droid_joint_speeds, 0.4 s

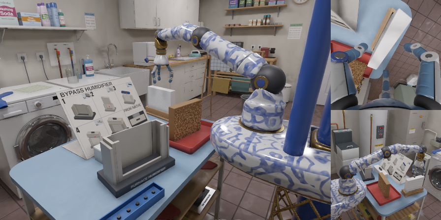R joints 13 59 -14 35 12 86 77, 666 -184 1050, 1 0 -100, -14 -99 -1, 90, tips 0 -53 146, 46 27 147, -46 27 147. Torso joints 585. Base. Camera -57 785 1294, 55 -76 -34, -81 -58 -1

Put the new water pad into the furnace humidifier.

[-0.01, 0.05, 0.00, 0.14, 0.00, -0.16, 0.00, 0.36, 0.000, 0.000, 0.000, 0.000, 0.000, 0.000, 0.000, 0.000, 0.000, 0.000, 0.000, 0.000, 0.000]
